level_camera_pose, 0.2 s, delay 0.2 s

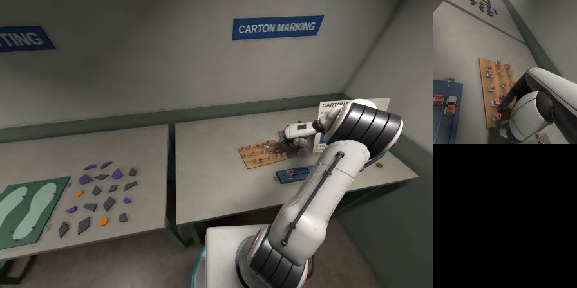R 397 662 555, -1 100 0, -94 -1 34, 17, tips 21 39 176, 22 92 177, 9 62 105, -14 57 93, -30 55 84. Base. Camera 729, 0 74 67, 100 0 0
R599666389499600500406499534017t500500500i500500500m500500500r500500500l500500500 B500500500

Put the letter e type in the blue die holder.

R599668389499600500406499534012t500503501i500496501m500500501r499500500l501500500
